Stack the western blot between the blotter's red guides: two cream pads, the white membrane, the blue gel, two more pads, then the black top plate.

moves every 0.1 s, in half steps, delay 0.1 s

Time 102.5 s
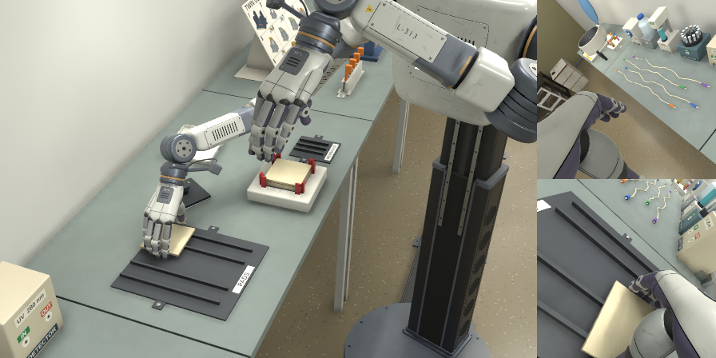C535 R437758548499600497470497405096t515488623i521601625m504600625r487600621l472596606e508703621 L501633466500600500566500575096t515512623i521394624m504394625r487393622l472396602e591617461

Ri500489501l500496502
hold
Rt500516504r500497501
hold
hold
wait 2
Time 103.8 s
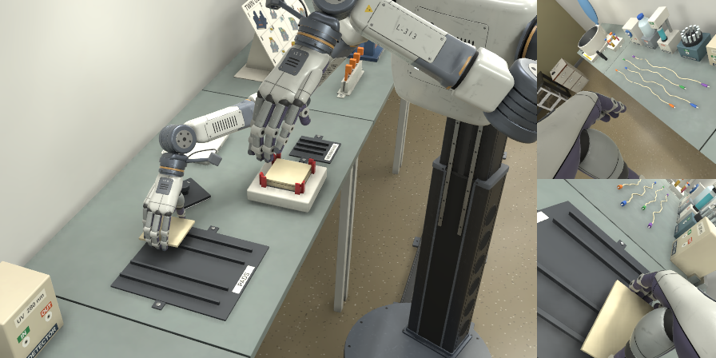C535 R437749549499600497470496405096t515487623i521600624m504599625r488600621l472592608e507702623 L501633466500600500566500575096t515512623i521394624m504394625r487393622l472396602e591617461

R565422546e536498572
R584444560e556502581
R596468567
R600484573500502498500
R600494573
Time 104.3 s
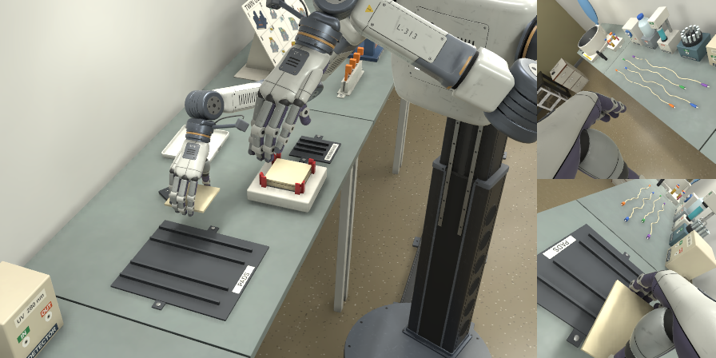C535 R455735561498600497469496405096t515487623i521600624m504599625r488600621l472592608e517701640 L501633466500600500566500575096t515512623i521394624m504394625r487393622l472396602e591618461

R602500574501502498500
R602500572502502500500e608486567
R602500572e617482560
R602502574500502500500
R602502572
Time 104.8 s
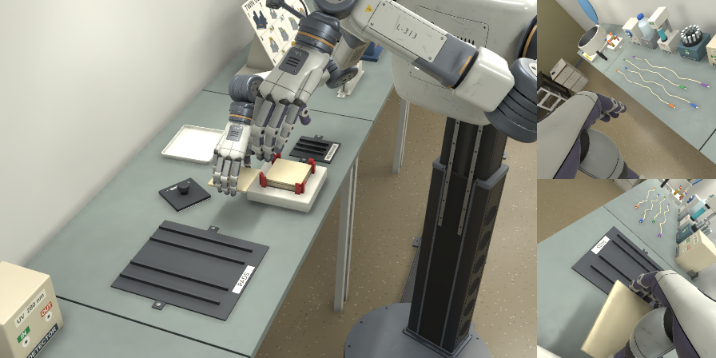C535 R479734579498600497467496406096t515487623i521600624m504599625r488600621l472592608e541698658 L501633466500600500566500575096t515512623i521394624m504394625r487393622l472396602e591617461

R600502573500502498500
R600504573
R594508568501502498500e623440526
R586512560e621450506
R562516545e591464495
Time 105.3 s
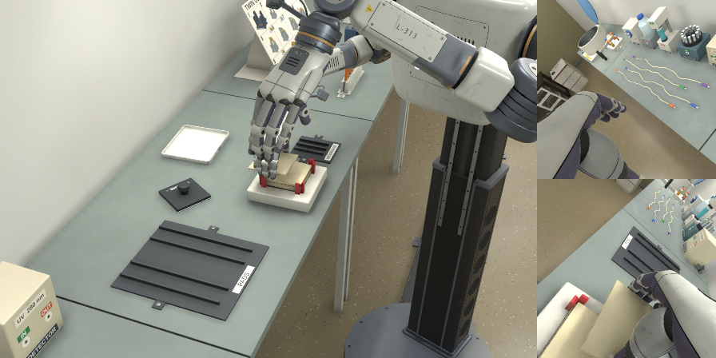C535 R503735596499600497465496406096t515487623i521600624m504599625r488600621l472592608e572686669 L501633466500600500566500575096t515512623i521394624m504394625r487393622l472396602e591617461

R540518530500500500500
R518516514
R507510504
Rt498516504i500491502r500497501
hold
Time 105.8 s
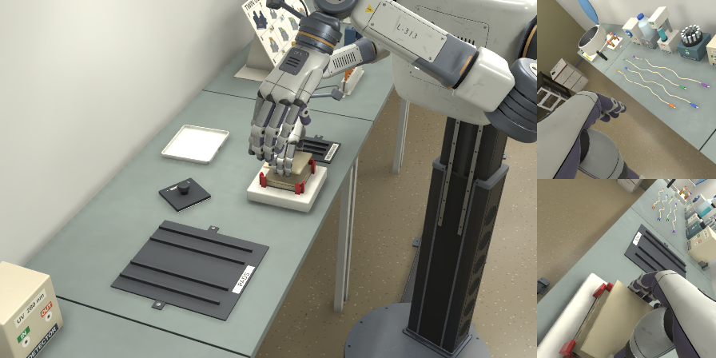C535 R510739602499600497465496406096t515487623i521600624m504599625r488600621l472592608e586680668 L501633466500600500566500575096t515512623i521394624m504394625r487393622l472396602e591617461

hold
R500506498t500517504r500498500
R500512498
R500524498
R500530500
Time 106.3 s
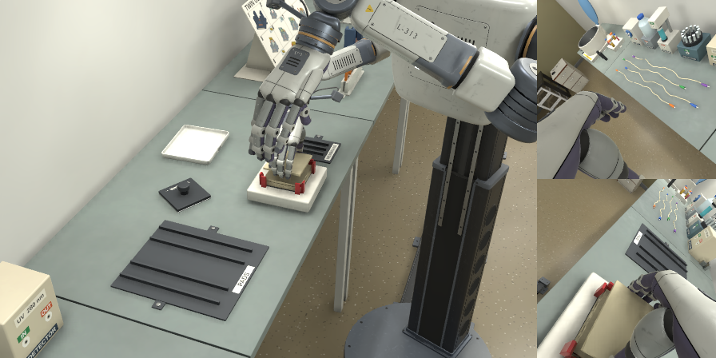C535 R510740601499600497465497406096t515487623i521600625m504599625r488600621l472592608e585680668 L501633466500600500566500575096t515512623i521394624m504394625r487393622l472396602e591617461

R500530500
R500520500
R502510500
R500504500
hold
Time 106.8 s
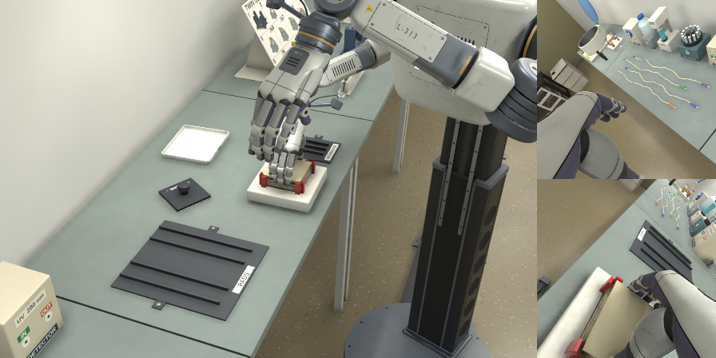C535 R510745601499600497465497406096t515487623i521600625m504599625r488600621l472592608e585682667 L501633466500600500566500575096t515512623i521394624m504394625r487393622l472396602e591617461

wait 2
R500498500t500508502i500495501m500497500r500499500
Rt500501500i500499500m500499500r500500501
R500496500t500498499i500502500m500502500r500502500l500502499
Rt500496498i500505500m500504500r500504500l500504498
R500492500t500495497i500508498m500510499r500510498l500510496
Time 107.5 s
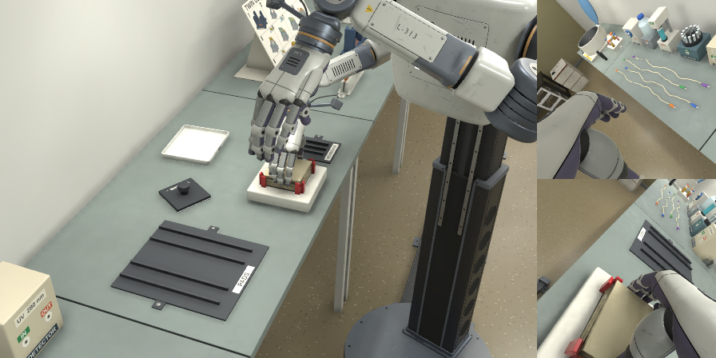C535 R510745601499600497465497406096t515485622i521602624m504600625r487601621l472592608e585682667 L501633466500600500566500575096t515512623i521394624m504394625r487393622l472396602e591617461

R500486500t500496498i500507498r500508499l500511494
R500476500t500502500i500503498l500510495
R500468500t502504502m500501500
R500470500t502503502i500502499
R500478500r500499500l499504498
